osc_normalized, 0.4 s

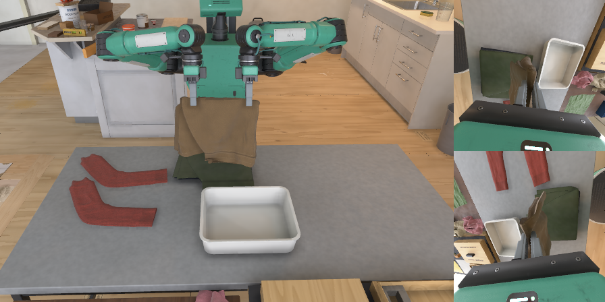R 626 -66 318, 26 2 -97, -97 -4 -26, 7. L 617 118 317, 26 3 -97, 96 5 26, 12. Base. Camera 1676 72 815, -83 -2 -55, -3 100 1

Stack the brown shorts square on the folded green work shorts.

[0.005, 0.015, -0.002, 0.000, 0.000, 0.000, 0.92, 0.005, 0.015, -0.004, 0.000, 0.000, 0.000, 0.87, -0.008, -0.045, -0.001]
